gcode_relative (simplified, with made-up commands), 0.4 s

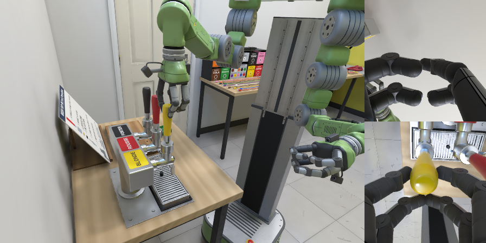R 622 -68 357, 0 0 -100, -22 -98 0, 25, tips 19 -21 146, 18 20 145, -18 6 141, -18 -6 141. L 523 282 292, 92 -36 -16, 40 85 35, 0, tips 0 0 147, 18 -11 108, -18 -11 108, -18 11 108. Base. Camera 1010 352 605, -64 -62 -45, -71 70 4

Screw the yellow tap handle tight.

T1 G91 G1 X9.4 Y10.8 Z0.5 A0.0 B-0.2 C-46.9 S9.4
T1 M100 (thumb) 0.1 8.4 -6.1
T1 M100 (index) 0.0 -11.3 -10.1
T1 M100 (middle) 0.0 -10.9 -8.4
T1 M100 (ring) 0.0 10.7 -8.4
